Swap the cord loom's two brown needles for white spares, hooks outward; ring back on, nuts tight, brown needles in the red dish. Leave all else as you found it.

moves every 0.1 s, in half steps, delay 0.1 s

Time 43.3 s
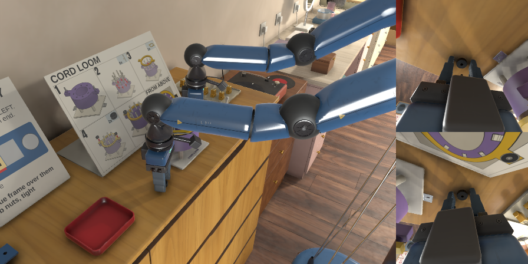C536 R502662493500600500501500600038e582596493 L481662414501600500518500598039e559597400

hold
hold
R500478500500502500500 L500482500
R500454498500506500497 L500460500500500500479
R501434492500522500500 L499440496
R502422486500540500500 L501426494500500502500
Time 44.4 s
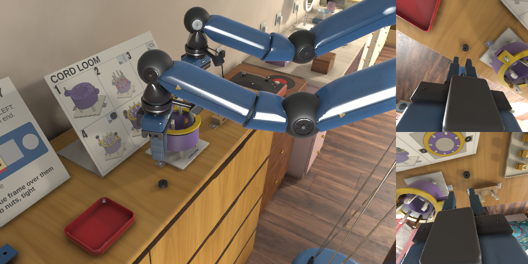C536 R501633487499600500559500581035e580594490 L480633410498600500518500598018e558596399

R498472474500572500500 L495482468501500504500
R498482474500572500500 L497496480
R498488474498574500500
R498496476498572500500
R498498476500572500500
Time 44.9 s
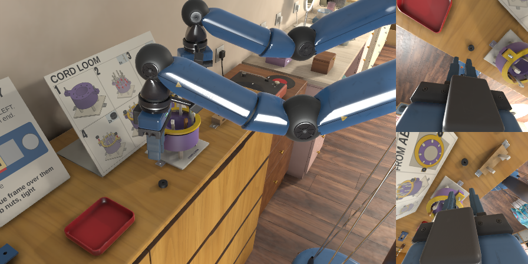C536 R501627480500600500597500524035e578590486 L479629405496600501518500598018e557596396

R498498476500574500500
R498498474500572502500
R498502476500568500500
R499506480500560500500
R500514486500540500500
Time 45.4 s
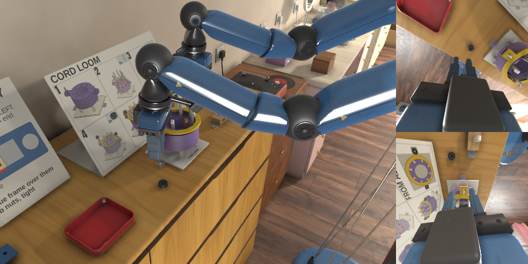C536 R500627473500600500591500459035e577588483 L479629405496600501518500598018e557595396

R501520494500520500500
R500514498
hold
hold
R502498500
hold
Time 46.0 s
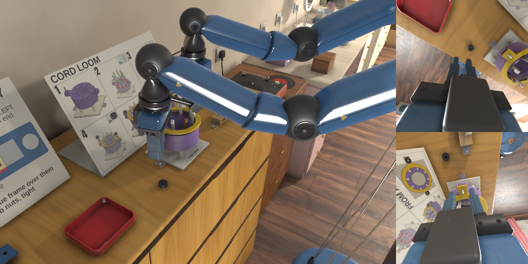C536 R500630472500600500584500446035e577588482 L479629405496600501518500598018e557595396

hold
hold
R500516500
R500532498498502500500
R502536498
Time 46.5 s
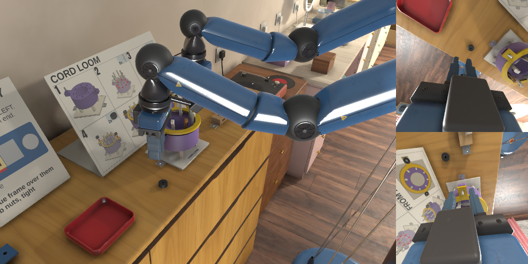C536 R500633472500600500584500446035e578589482 L479629405496600501518500598018e557595396

R502532500
R500520500
hold
hold
R502498500500500500475
hold
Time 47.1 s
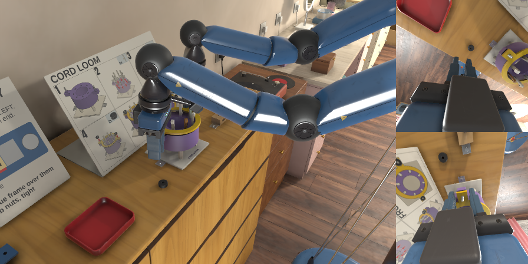C536 R500638472500600499584500446035e579591482 L479629405496600501518500598018e557595396

hold
hold
hold
hold
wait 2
R500488500
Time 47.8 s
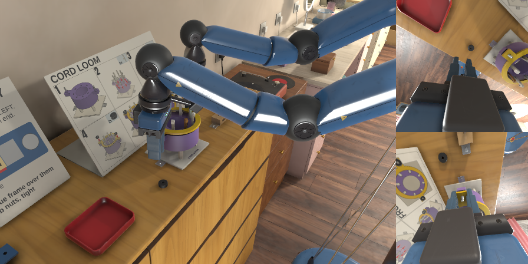C536 R500638472500600500584500446024e579591482 L479629405496600501518500598018e557595396

R500478500
R500472500
R502472500
R502468500
R502466502500498502500 L502496502500500502500
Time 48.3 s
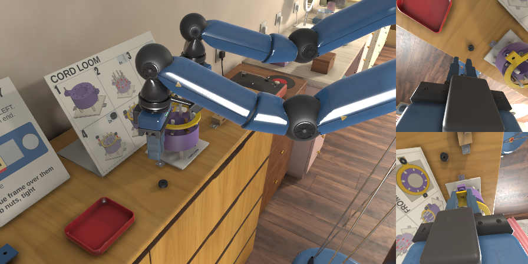C536 R500633472500600500584500446024e578589482 L479629405496600501518500598018e557595396

R504462514501492508500 L499484510501500506500
R512464527502482514500 L497470523501500508500
R522478549505466521500 L499468551
R531494572510452529500 L500476579
R542500591518442528500 L499488601
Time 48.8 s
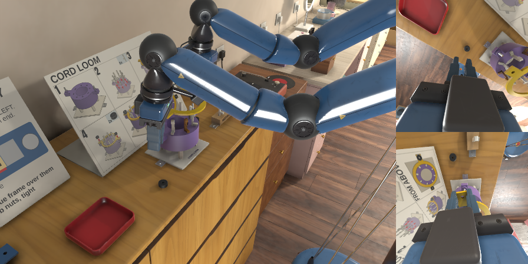C536 R502624477489599501591510459024e582597484 L479624410492600501518500598018e557595398

R547502598524436523500 L496494612500500502500
R550502606529434516500 L495498614501500504500
R553502609534430509500 L494500610503500506500
R555500609537430503500 L495500600503500506500
R557500609536430499500 L497500587501500506500
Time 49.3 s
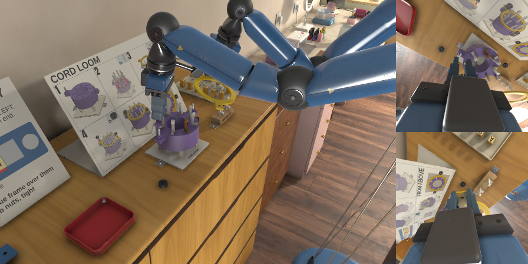C536 R515624505467594508592531523024e599616495 L477623440490599502518500598018e556586414

R559502609536430497500 L498502567
R559502609536432495500 L499508545503500504500
R553502599531440493500 L499514522
R545502584527448492500 L499520508
R531500562521460495500 L500514500
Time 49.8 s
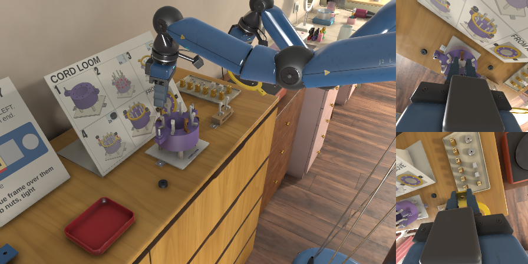C536 R530625534461591515558512580024e611623506 L477625456486599502518500598018e557580422

R520498539514474498500
R511498519508486499500
hold
hold
R500500500 L500500500
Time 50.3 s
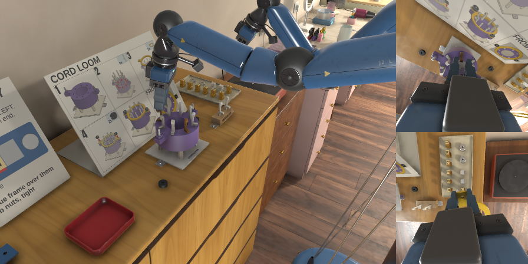C536 R535625544460590517539500592024e614625510 L477627456486599503518500598018e557580422

hold
hold
L500514500
L500530498
L500534498
L500530500
